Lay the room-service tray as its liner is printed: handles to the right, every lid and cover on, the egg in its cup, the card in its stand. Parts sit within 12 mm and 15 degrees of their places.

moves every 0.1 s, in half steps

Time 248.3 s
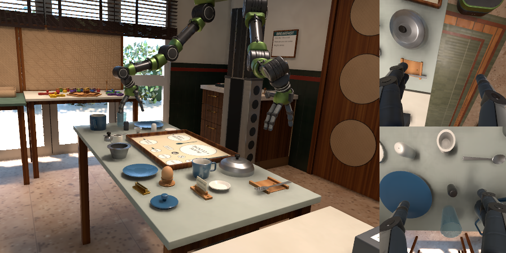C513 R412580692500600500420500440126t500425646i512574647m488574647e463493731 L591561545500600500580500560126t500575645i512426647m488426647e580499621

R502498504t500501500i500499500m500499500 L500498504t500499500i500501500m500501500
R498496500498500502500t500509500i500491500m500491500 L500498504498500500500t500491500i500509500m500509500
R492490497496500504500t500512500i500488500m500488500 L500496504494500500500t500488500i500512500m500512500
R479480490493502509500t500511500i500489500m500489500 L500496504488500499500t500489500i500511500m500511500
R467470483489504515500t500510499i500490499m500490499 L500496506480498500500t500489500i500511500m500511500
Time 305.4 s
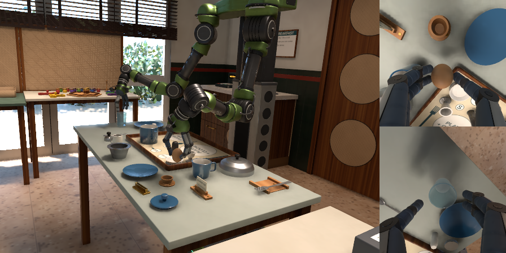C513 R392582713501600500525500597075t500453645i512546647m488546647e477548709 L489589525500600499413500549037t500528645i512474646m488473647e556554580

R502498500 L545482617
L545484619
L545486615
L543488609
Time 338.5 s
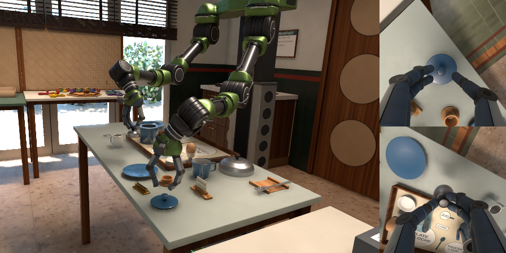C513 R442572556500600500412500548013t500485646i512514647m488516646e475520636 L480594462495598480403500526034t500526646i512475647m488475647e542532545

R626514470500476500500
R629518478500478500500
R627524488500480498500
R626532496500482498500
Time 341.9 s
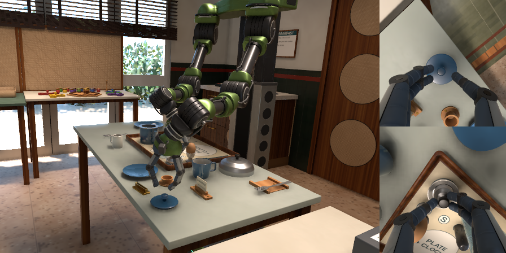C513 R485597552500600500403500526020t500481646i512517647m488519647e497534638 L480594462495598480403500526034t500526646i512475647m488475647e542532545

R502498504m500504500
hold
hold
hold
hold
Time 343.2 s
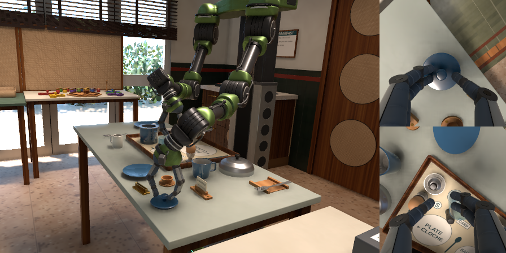C513 R478576560498600491405500531030t500476646i512523647m488523647e497540646 L480602463495598480403500526034t500526646i512475647m488475647e542531544

R425444594486514505500 L502504502m500506500
R419458599489516507500 Lt500495500i500505500
R418468601489518507500 Lt500495500i500506500m500506500
R416476601489518507500 Lt500495500i500505500m500506500
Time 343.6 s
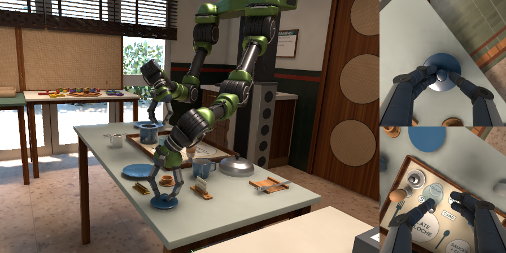C513 R463569577492598484409500540030t500476646i512523647m488523647e495547659 L480603462495598480403500526021t500520646i512481647m488481647e542531544

R416482603489520509500 Lt500495500i500505500m500506500
R416488603489522509500 L500496504t500495500i500506500m500506500
R416492605491524509500 Lt500495500i500506500m500501500
R416494603492524507500 Lt500500499i500506500m500501499
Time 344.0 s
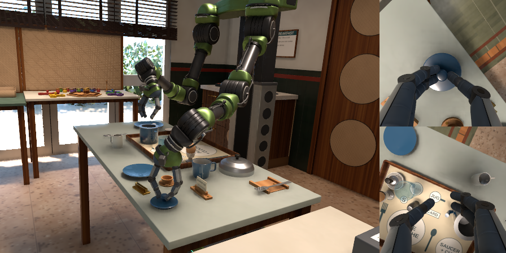C513 R450567593486597479414499551030t500476646i512523647m488523647e494551671 L480603463495598479403500526014t500516646i512486647m488485648e542531544

R414496603494526506500 Lt500497499i500502499m500504499
R414500603496526506500 Lt500494498i500504498m500507498
R414502603500526504500 Lt500492497
R414504601502526504500
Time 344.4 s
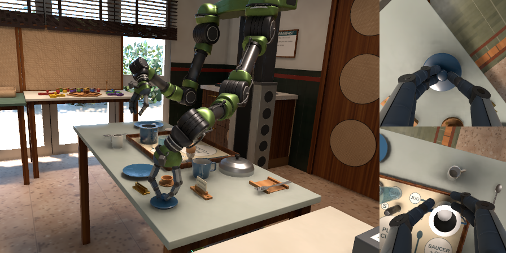C513 R432567613479596479424498565030t500476646i512523647m488523647e494553679 L480603463495598480403500526012t500516646i512487647m488486647e542531544

R414508601502526502500
R416514601502526502500 Li500504498
R416520601502524502500 Lm500506498
R415524599504522502500
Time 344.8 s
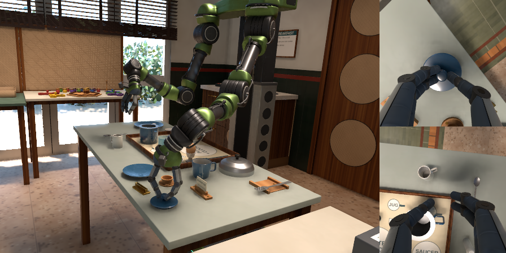C513 R417570630476596484435497576030t500476646i512523647m488523647e490553685 L480603463495598480403500526012t500516645i512487647m488485647e542531544

R417534597506520498500
R421544594508518495500
R424560586509516489500 Lt500493498
R430572580511514483500 Lm500507498
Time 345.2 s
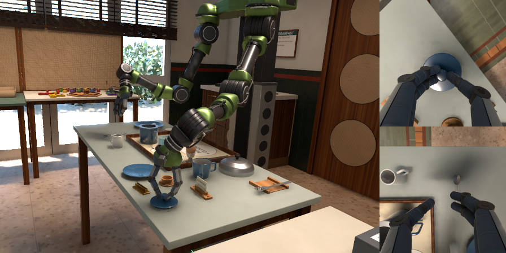C513 R402578647479597490444496583030t500476646i512523647m488523647e484552688 L480603463495598479403500526012t500516645i512487647m488485647e542531544

R443586565512512477500 Li500505499
R454594552512510475500 Li500505498
R471590534510510475500
R484578521508508479500 Lt500492497
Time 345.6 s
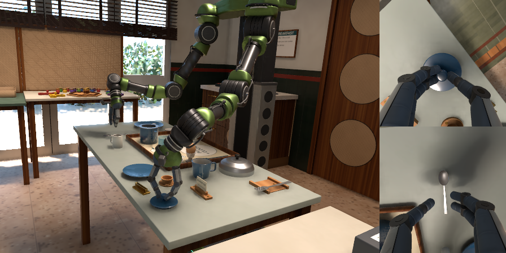C513 R395595655494600498449499586030t500476646i512523647m488523647e474547689 L480603463495598479403500526012t500516646i512487647m488486647e542531544

R495556510507506485500
R498536504503502492500 Li500505498m500507497
R500518502
hold
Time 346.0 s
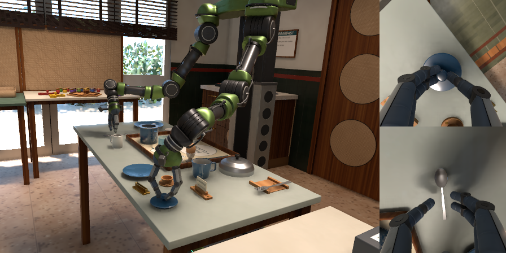C513 R394602656500600500450500586030t500476646i512523647m488523647e471545688 L480603463495598479403500526012t500516645i512487646m488486647e542531544

hold
hold
hold
hold
R502498500
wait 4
Rt500493502i500507502m500507502
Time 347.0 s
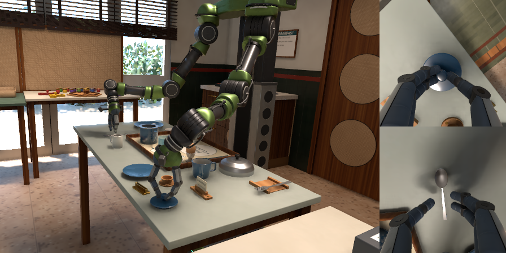C513 R394601656499600500450500586030t500476646i512523647m488523647e471545688 L480603463495598479403500526012t500515645i512487646m488486647e542531544

Rt500477504i500524504m500524504
Rt500462502i500541502m500536503
Rt500461499i500542498m500544498
Rt500468496i500531496m500532496
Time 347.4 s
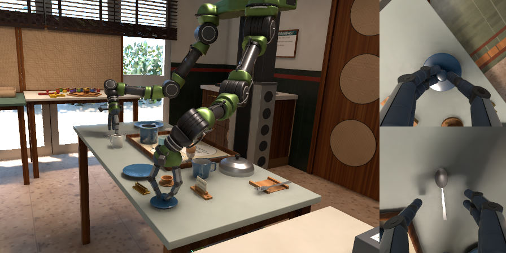C513 R394602656499600500450500586083t500449650i512550651m488548651e471545688 L480603463495598479403500526012t500515645i512487646m488486647e542531544

Rt500482496
Ri500507498
hold
Rt500503499i500497499m500497499 L502494504
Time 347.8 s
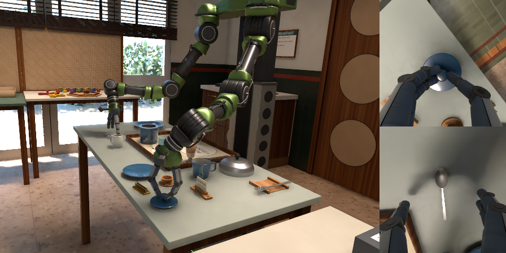C513 R394602656499600500450500586126t500425646i512573647m488573647e471545688 L480603463495598479403500526012t500515645i512487646m488486647e542531544

Rt500512500i500489500m500489500 L502488504
Ri500489500m500489500 L502476504
Rt500511500i500489500m500489500 L500456504500502500500
Rt500511500i500489500m500489500 L499434510500504500500
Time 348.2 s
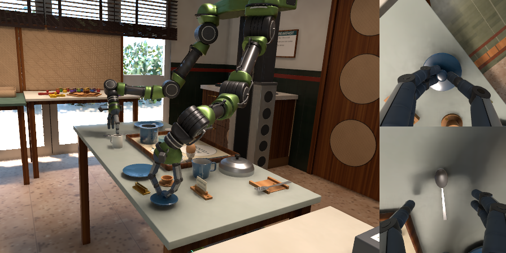C513 R394601656499600500450500586108t500437646i512562647m488562647e471545688 L480599463495598479403500526012t500515645i512487646m488486647e542532545

Rt500511500i500489500m500489500 L496412526500508500500
Rt500511500i500489500m500489500 L493398545500510500500
Rt500511500i500489500m500489500 L489398565500510500500
Rt500511496i500489496m500489496 L486408581500510500500
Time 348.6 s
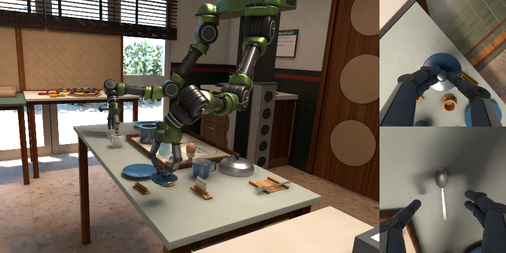C513 R394601656499600500450500586082t500450646i512549647m488549647e471545688 L479583469493598479405500531012t500515645i512487646m488486647e544536550

Rt500511492i500489491m500489491 L482424598500512498500
Rt500512486i500488486m500488486 L478436608502514498500
Rt500512487i500489487m500489487 L477450618502516500500
Rt500511491i500489492m500489492 L477460622502518500500
